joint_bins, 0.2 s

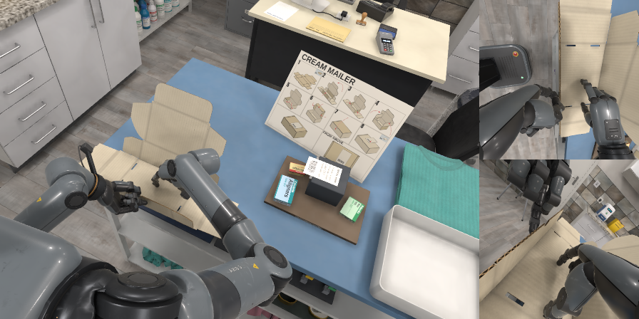R joints 37 38 -57 92 71 -49 -39, 533 -33 878, 7 0 -100, 12 99 1, 50, tips 15 2 124, 28 93 124, 6 44 74, -13 40 65. L joints -16 6 -36 127 14 -76 154, 429 -16 980, 52 -82 -22, 12 -19 98, 0, tips 35 -77 94, 30 -112 120, 6 -40 64, -13 -38 59. Torso joints 787. Base. Camera 15 -315 1767, 62 10 -78, 31 -94 12

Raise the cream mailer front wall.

128 128 128 128 128 128 128 129 128 128 128 128 128 128 128 128 128 128 128 128 115 132 123 135 123 134 126 0 128 128 128 128 130 129 128 128 128 128 128 128 128 128 128 128
